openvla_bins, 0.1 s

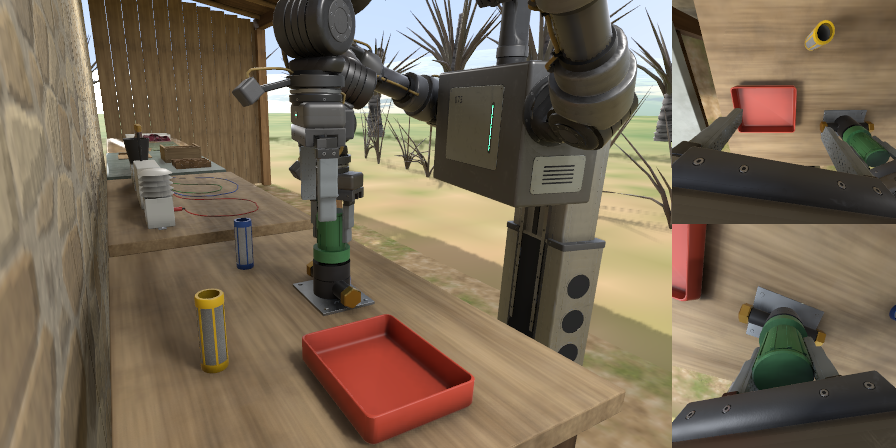R -8 18 838, 0 96 27, -87 -14 47, 55. L -25 -31 558, 0 96 27, -24 -26 93, 110. Base. Camera 373, 0 -96 -27

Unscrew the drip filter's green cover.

128 128 128 128 85 116 103 128 128 128 128 128 128 255 128 128 128
